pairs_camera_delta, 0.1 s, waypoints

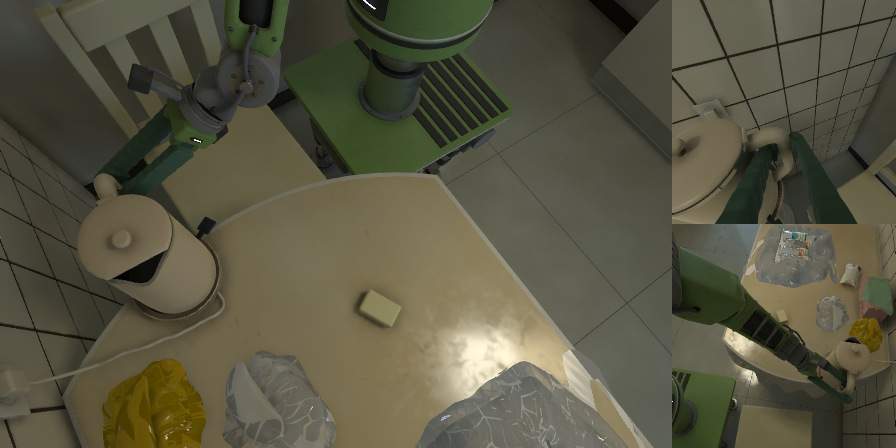R -354 -54 650, -78 44 45, -30 -89 35, 23. Camera 1582, 5 -35 -93

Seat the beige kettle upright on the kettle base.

position x=+1 y=-2 z=-3 rotation rx=-1.7 ry=+1.2 rz=-0.4 grip=-23
